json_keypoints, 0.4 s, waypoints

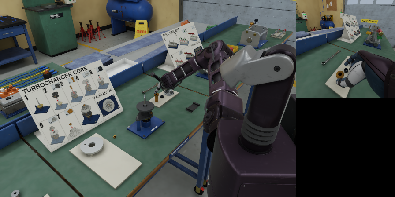R 268 -696 98, 50 -30 -81, -47 -88 4, 28, tips 13 11 105, 13 67 105, 5 36 63, -8 34 56, -18 33 51. Base. Camera 252 360 716, 6 -84 -54, -100 -5 -3
{"arm": {"points": [207.8, -659.5, 195.2, 279.5, -674.5, 97.1, 257.1, -716.9, 99.0], "thumb": [12.8, 11.3, 104.8], "index": [13.1, 67.4, 105.3], "middle": [5.4, 36.4, 62.7], "ring": [-8.4, 34.0, 55.6], "little": [-18.0, 32.8, 50.5]}, "base": [0.0, 0.0, 0.000]}

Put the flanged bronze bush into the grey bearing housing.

{"arm": {"points": [214.8, -674.2, 160.5, 286.4, -688.8, 62.4, 264.1, -731.1, 64.1], "thumb": [12.7, 11.5, 104.8], "middle": [4.6, 36.4, 62.8], "ring": [-7.7, 34.0, 55.7], "little": [-17.7, 33.0, 50.9]}, "base": [0.1, 0.1, 0.000]}
